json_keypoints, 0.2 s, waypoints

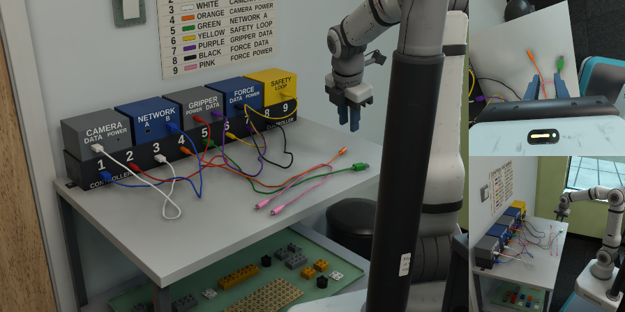R 502 -104 122, 22 -21 -95, -95 -26 -16, 28. Camera -541 491 574, 87 -26 -42, -29 -96 -2
{"arm": {"points": [475.5, -78.7, 236.1, 524.4, -98.0, 125.7, 479.1, -110.4, 118.0]}}

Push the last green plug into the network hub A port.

{"arm": {"points": [476.4, -77.2, 213.9, 514.6, -112.7, 103.2, 467.8, -120.5, 99.7]}}
